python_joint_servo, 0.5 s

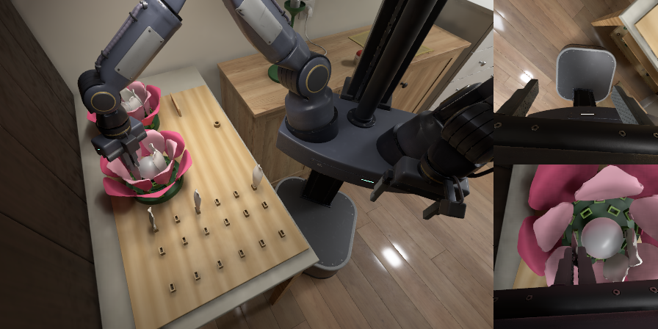R joints 39 29 -4 83 -13 51 64, 417 -549 145, 8 -1 -100, -98 19 -8, 5. L joints -32 14 -2 127 -22 51 45, 302 100 203, 0 0 -100, 0 -100 0, 100. Torso joints 570. Base. Camera 666 -121 684, -55 -22 -80, -39 92 2
right.servo_j([0.682, 0.499, -0.069, 1.452, -0.221, 0.892, 1.121])
right.gripper.move(0.005)
left.servo_j([-0.552, 0.248, -0.038, 2.223, -0.382, 0.888, 0.791])
left.gripper.move(0.100)
torso.move(0.570)
base.move(0.000, 0.000, 0.000)

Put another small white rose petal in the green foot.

right.servo_j([0.683, 0.502, -0.069, 1.452, -0.220, 0.891, 1.120])
right.gripper.move(0.025)
